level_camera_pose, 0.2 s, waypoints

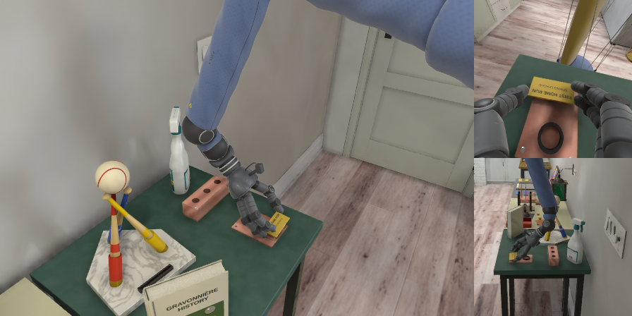R 107 716 750, 63 69 -37, -43 -9 -90, 81, tips 0 -56 177, 15 42 178, -15 51 178. Base. Camera 758, 1 56 83, 100 -1 0
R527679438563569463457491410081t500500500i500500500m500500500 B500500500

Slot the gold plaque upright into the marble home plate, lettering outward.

R522673434558574465456492410064t500511500i500496499m500488499
